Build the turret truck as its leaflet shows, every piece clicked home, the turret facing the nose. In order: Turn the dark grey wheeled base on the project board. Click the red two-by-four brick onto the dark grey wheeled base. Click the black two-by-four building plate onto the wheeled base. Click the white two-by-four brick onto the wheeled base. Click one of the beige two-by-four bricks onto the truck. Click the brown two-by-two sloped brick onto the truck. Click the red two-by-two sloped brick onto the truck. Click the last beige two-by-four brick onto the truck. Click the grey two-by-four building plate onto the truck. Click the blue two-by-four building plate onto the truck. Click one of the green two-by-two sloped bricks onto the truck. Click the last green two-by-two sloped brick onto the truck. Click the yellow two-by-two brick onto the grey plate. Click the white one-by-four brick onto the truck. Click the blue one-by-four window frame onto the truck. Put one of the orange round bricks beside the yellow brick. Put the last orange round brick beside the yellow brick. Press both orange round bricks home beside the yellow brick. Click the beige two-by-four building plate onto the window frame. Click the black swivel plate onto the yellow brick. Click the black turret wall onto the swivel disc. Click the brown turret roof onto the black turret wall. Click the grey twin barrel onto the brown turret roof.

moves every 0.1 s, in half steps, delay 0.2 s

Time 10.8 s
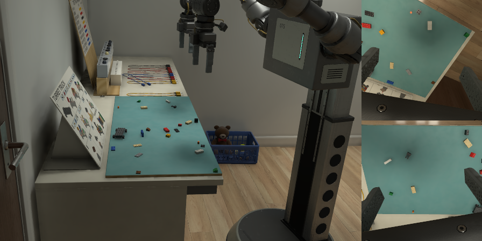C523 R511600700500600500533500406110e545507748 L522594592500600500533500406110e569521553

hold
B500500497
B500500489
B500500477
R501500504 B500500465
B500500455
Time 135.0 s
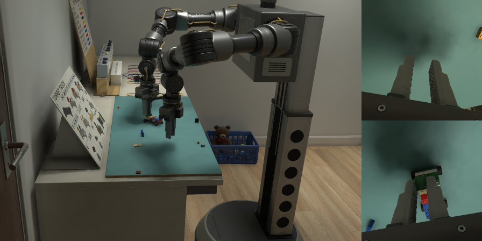C523 R470665660500600500562500579015e486569712 L496663596500600500544500590022e515567545

hold
hold
hold
R500496500
R500494500
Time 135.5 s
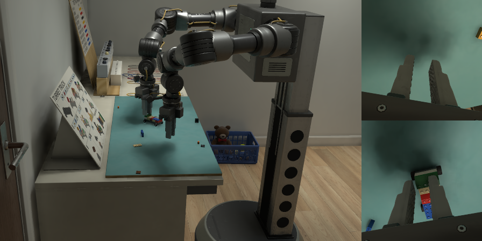C523 R470665660500600500562500579020e486569712 L496663596500600500544500590022e515568545

R502494498
R505498497
hold
hold
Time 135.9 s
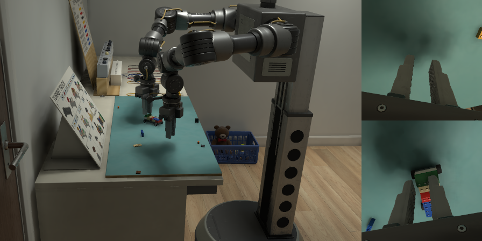C523 R470665660500600500562500579020e486568712 L496663596500600500544500590022e515568545

hold
R481498514500500500480e499492506
R463498527e497490512
R469498522
R490502508
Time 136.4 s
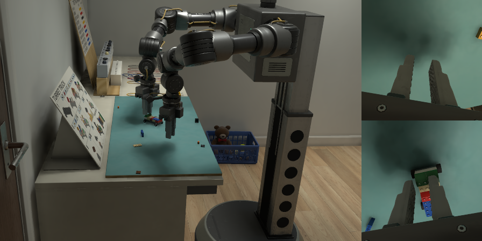C523 R469665661500600500562500579020e486568712 L496663596500600500544500590022e515567545

R500518502
R502530500
R500524498
R500510498
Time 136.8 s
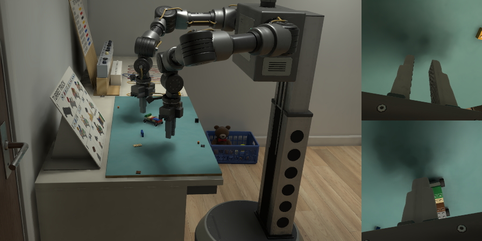C523 R465666664500600500562500579000e486568713 L496663596500600500544500590022e515567545

R502502498
R507500497
R505498497
hold
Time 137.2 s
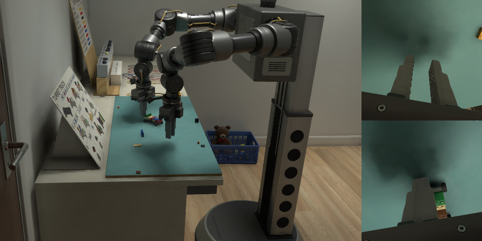C523 R465669663500600500562500579000e486570713 L496664596500600500544500590022e515567545

hold
R498496502
R498482502
R500468502
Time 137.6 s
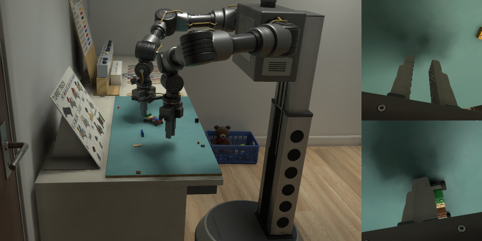C523 R466669663500600500562500579000e486570712 L496663596500600500544500590022e515567545

R500474500
hold
hold
hold
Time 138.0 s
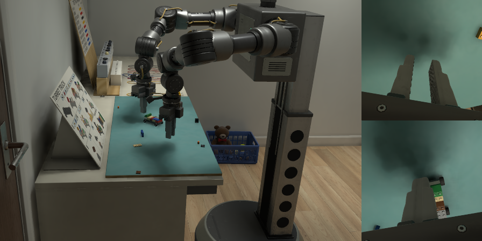C523 R465664663500600500562500579000e486567713 L496663596500600500544500590022e515567545

R519500488
R534502477
R527500479
R510500492
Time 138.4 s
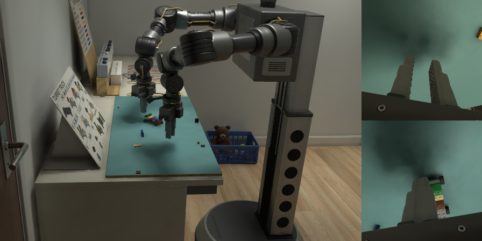C523 R467664662500600500562500579000e486567713 L496664596500600500544500590022e515567545

R500508500
R500516502
R500520500
R502526500
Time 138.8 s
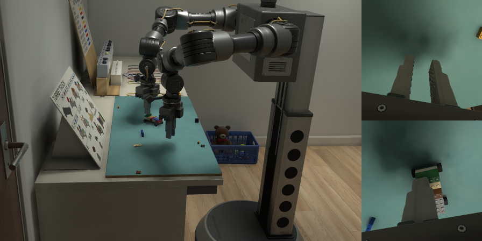C523 R470665659500600500562500579000e486568711 L496663596500600500544500590022e515567545

hold
R500528502
L494502501500500500500
hold
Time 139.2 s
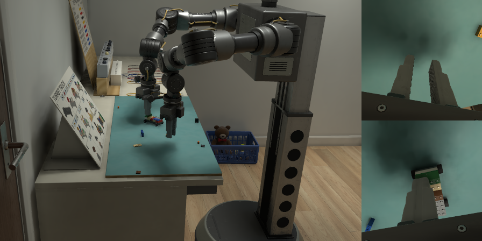C523 R470666659499600500562501579000e486569711 L497663596500600500544500590022e515567545

hold
R500514500
R500500500 L496502501
R500488508500496500500 L496502509
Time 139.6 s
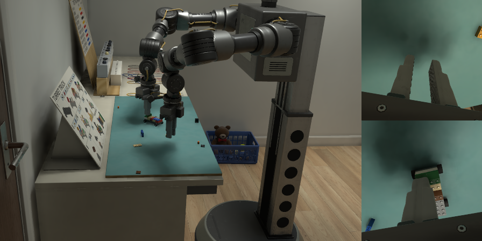C523 R470666659499600500562500579000e486569711 L497663596500600500544500590022e515567545

R506476520500490500538 L497498524
R515470544500480500500 L498498547e475496540
R522474566500470500500e491464570 L496498567
R527486590500458500500e496468585 L492500576
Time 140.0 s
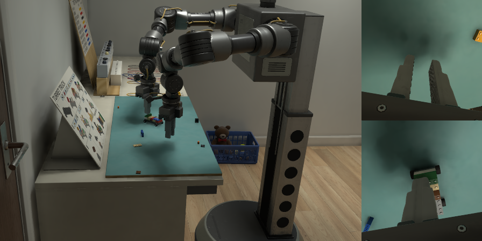C523 R470663661500600500559500581000e486567713 L495664598500600500544500590022e513568547

R531496603500448500500e500472594 L490502576
R533502610500442498500 L493514562
R534498606500442498500 L496520546
R536500606500442500500 L500522529
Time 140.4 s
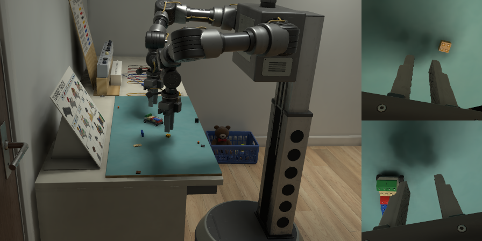C523 R476660679499600500533500594038e485560731 L494664613500600500544500590022e506568560

R534500606500442500500 L497514514
R534500608500442498500 L499508506
R532500607500442498500
R531506601500446500500e542512599
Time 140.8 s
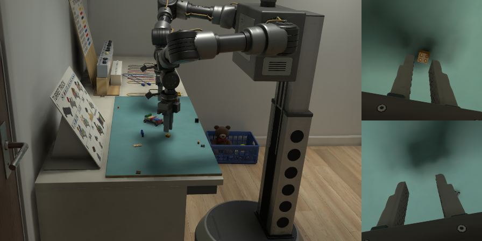C523 R483660701499600500490500600038e488557753 L493668620500600500544500590022e504571567

R529514590502452500500e542520591
R525528575502462500500 L500500498
R516538557500472500500e530536552
R511534535500482500500e521538535
